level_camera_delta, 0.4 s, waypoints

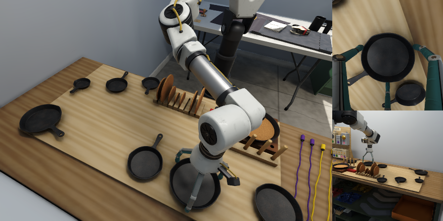R 128 559 208, 0 100 0, -99 0 -15, 164, tips 0 -87 199, 78 45 199, -76 44 199. Base. Camera 596, 4 73 68, 100 -6 0

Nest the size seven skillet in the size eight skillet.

R500495500500500500481t500529503i463478504m537479505
